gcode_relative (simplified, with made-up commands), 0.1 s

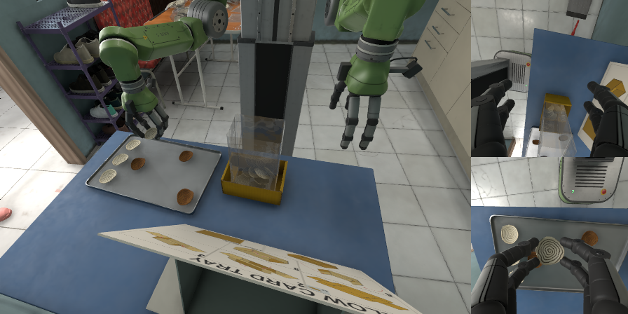R 350 -311 93, 1 0 -100, -5 100 -1, 32, tips 19 -24 147, 18 25 147, -18 25 147, -18 -25 146. L 355 226 217, 0 0 -100, 99 15 0, 120, tips 19 68 146, 18 -68 147, -18 -68 147, -18 68 146. Base. Camera 814 107 555, -65 -21 -73, -26 97 -5

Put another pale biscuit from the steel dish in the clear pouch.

T1 G91 G1 X2.9 Y22.5 Z17.0 A-0.2 B0.3 C-0.3 S17.8
T2 G91 G1 X0.0 Y0.0 Z0.0 A0.0 B0.0 C0.0 S120.2
